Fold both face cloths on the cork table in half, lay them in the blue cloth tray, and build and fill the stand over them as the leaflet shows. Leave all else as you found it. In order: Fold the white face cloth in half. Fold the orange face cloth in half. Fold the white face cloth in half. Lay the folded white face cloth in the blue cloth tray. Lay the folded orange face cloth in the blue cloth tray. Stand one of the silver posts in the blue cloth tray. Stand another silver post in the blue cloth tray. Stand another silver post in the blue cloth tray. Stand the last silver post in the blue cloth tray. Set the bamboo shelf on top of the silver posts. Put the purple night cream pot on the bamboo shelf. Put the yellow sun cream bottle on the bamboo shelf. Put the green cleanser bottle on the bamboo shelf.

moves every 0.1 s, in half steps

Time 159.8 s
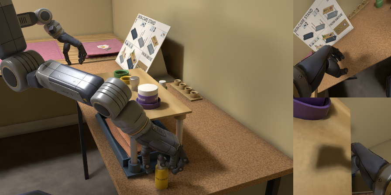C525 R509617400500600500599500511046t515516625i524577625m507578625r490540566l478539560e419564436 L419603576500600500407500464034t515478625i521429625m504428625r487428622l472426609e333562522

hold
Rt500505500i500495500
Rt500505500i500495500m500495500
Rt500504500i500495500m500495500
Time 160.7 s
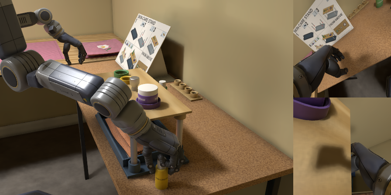C525 R509617400500600500599500511027t515525625i524566626m506567626r490540566l478539560e419564436 L419603576500600500407500464034t515478625i521429625m504428625r487428622l472426609e333562522

Rt501512496i499496498m500496498r500500497l501500497
Rt501516496i499493498m500493498
R498490501t501514496r500500497
R498472501497500499500t501513497r500500497l501500497
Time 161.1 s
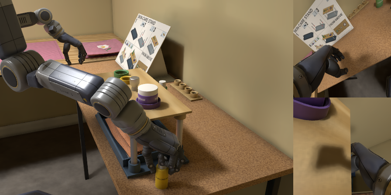C525 R509616400500600500599500511025t515527624i524566625m506567625r490540564l479539557e419564436 L419603576500600500407500464034t515478625i521429625m504428625r487428622l472426609e333562522

R498450501i499492498m500493497r500500497
R497430502r500500497
R498412504r500500497l500500498
R498402504
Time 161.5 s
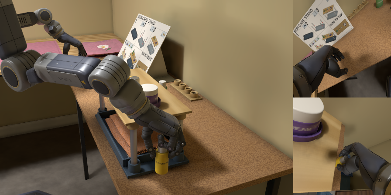C525 R509602400500600499599500511025t515527624i524566625m507567625r490540560l479539554e420564436 L419603576500600500407500464034t515478625i521429625m504428625r487428622l472426609e333562522

R498396504i499493498r500501497l500500498
R498394504
R498394504
R497394502r499501499l500501499
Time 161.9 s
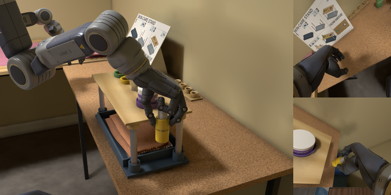C525 R509580401501600499599500511025t515527624i524566625m507567625r491541558l479539553e426562434 L419603576500600500407500464034t515478625i521429625m504428625r487428622l472426609e333562522

R495398510501498502500
R490402525501496502500
R481422549500494500500r500501499l500501499
R473452575500492500500
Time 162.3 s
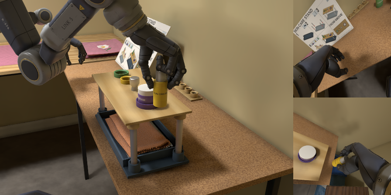C525 R507560407500600499599500514025t515527624i524566625m507567625r490541557l479541552e434558433 L419603576500600500407500464034t515478625i521429625m504428625r487428622l472426609e333562522

R467478593500490500500
R466490598502490499500r500502499
R464498599503490501500
R464500599501490502500
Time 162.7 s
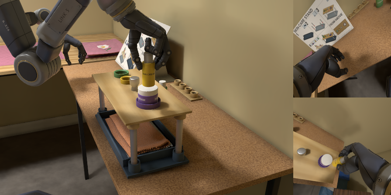C525 R500557427501600499598500521025t515527624i524566625m507567625r490543556l478541551e427561439 L419603577500600500407500464034t515478625i521429625m504428625r487428622l472426609e333562522

R466500598500490500500
R466500598500490500500
R466500598501490502500
R466500598501490502500
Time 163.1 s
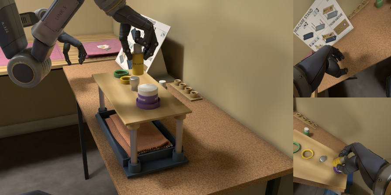C525 R493557449500600499596500528025t515527624i524566625m507567625r490543556l478541551e420564443 L419603577500600500407500464034t515478625i521429625m504428625r487428622l472426609e333562522

R466498598500490500500
R466498598500490500500
R468512585502492499500
R474536565502494499500
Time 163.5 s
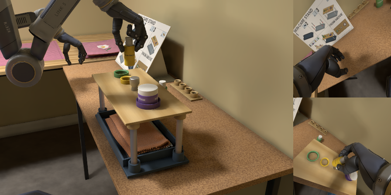C525 R486558470500600499594500535025t515527624i524566625m507567625r490543556l478541551e415566446 L419603577500600500407500464034t515478625i521429625m504428625r487428622l472426609e333562522

R485548540500494500500
R493546516
R498532504
R497514499
